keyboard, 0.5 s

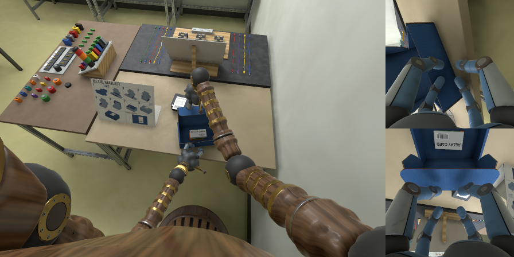R 22 829 656, -3 96 29, -78 -21 59, 58, tips 0 -39 179, 39 0 179, 0 38 179, -38 0 179. L 12 1070 447, 32 60 73, 41 61 -68, 43, tips 0 31 179, 31 0 179, 0 -31 179, -31 0 179. Base. Camera 1111, 0 87 50, 100 0 0

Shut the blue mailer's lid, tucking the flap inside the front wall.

R> a1 f24 s5 k1 L> a2 r1 w7
